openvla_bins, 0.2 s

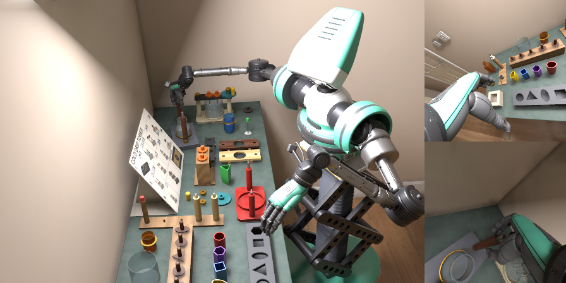R -168 -185 2265, 8 83 55, -56 -42 72, 38, tips 14 20 124, 24 73 126, 7 73 126, -10 41 61, -22 40 55. L 200 225 1313, 8 84 54, 91 -28 30, 96, tips 15 12 123, 21 -106 124, 4 -106 125, -12 -107 122, -28 -104 102. Base. Camera 1226, -8 -84 -54

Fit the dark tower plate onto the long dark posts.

127 122 124 128 128 128 99 128 128 127 128 128 128 128 128 128 128 126 131 128 128 129 128 128 128 128 128 128 255 128 128 128 128 128 128 128 128 128 128 128 128 128 128 128 128 128 128
